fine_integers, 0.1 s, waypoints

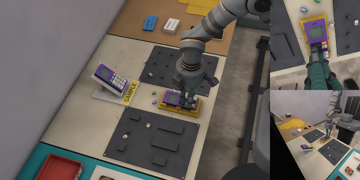R 404 -43 835, 0 0 -100, 49 -87 0, 19. Camera 265 735 1830, 27 -59 -76, -94 -34 -7
40377,-4310,83539,30362,7983,32,1905

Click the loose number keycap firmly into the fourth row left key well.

40382,-4300,83085,30399,7798,-15,1617
